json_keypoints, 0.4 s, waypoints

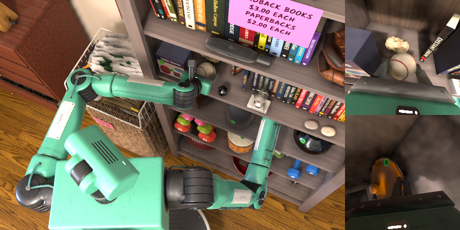R 604 -559 801, 68 8 -73, -60 -52 -61, 6. L 535 -301 1128, 74 -36 -57, -45 -90 -1, 71. Camera -177 -304 2335, 41 10 -91, -1 -99 -11
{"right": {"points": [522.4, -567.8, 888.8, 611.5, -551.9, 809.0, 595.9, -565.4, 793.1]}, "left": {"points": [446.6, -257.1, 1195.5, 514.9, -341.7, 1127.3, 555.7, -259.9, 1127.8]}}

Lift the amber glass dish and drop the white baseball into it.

{"right": {"points": [459.5, -561.4, 931.6, 558.7, -595.1, 872.4, 546.3, -606.3, 861.4]}, "left": {"points": [445.6, -257.0, 1196.0, 516.1, -337.4, 1127.9, 552.6, -264.2, 1128.4]}}
